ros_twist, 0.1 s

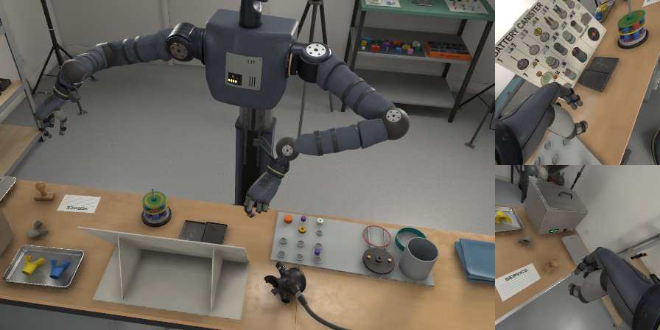R 439 -540 234, 0 0 -100, 64 -77 0, 11, tips 15 28 124, 15 65 125, 6 44 74, -10 40 66, -22 39 60. L 440 139 93, -2 -4 -100, -89 45 0, 31, tips 15 -24 124, 24 -70 126, 6 -70 125, -10 -40 66, -21 -40 59. Base. Camera 1375 335 1112, -73 -18 -66, -26 96 3

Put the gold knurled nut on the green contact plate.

right_twist: {linear: {x: 0.000, y: 0.000, z: 0.000}, angular: {x: 0.00, y: 0.00, z: 0.00}}
right_gripper: {position: 0.011}
right_thumb: {thumb_x: 0.000, thumb_y: 0.000, thumb_z: 0.000}
right_index: {index_x: 0.000, index_y: 0.000, index_z: 0.000}
right_middle: {middle_x: 0.000, middle_y: 0.000, middle_z: 0.000}
right_ring: {ring_x: 0.000, ring_y: 0.000, ring_z: 0.000}
right_little: {little_x: 0.000, little_y: 0.000, little_z: 0.000}
left_twist: {linear: {x: -0.038, y: 0.220, z: -0.039}, angular: {x: 0.08, y: -0.01, z: -0.08}}
left_gripper: {position: 0.031}
left_thumb: {thumb_x: 0.000, thumb_y: 0.000, thumb_z: 0.000}
left_index: {index_x: 0.000, index_y: 0.000, index_z: 0.000}
left_middle: {middle_x: 0.000, middle_y: 0.000, middle_z: 0.000}
left_ring: {ring_x: 0.000, ring_y: 0.000, ring_z: 0.000}
left_little: {little_x: 0.000, little_y: 0.000, little_z: 0.000}
cmd_vel: {linear: {x: 0.000, y: 0.000}, angular: {z: 0.00}}
